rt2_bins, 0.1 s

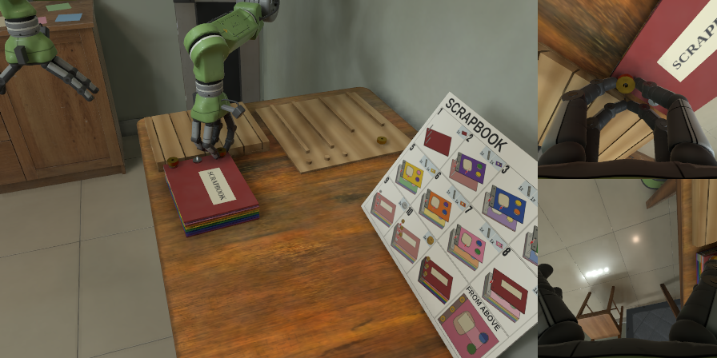R 549 -300 197, 0 0 -100, -7 100 0, 126, tips 18 -100 127, 18 103 129, -18 101 129, -18 -103 128. L 518 58 58, 0 -1 -100, 85 -53 1, 20, tips 19 15 146, 18 -21 146, -18 -6 143, -18 6 143. Base. Camera 1448 226 654, -81 -3 -59, -4 100 0

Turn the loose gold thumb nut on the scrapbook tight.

0 128 128 128 128 128 128 0 128 128 128 128 128 128 128 128 128 128 128 128 128 128 128 128 128 128 211 128 129 128 128 128 128 128 127 128 128 129 128 128 128 128
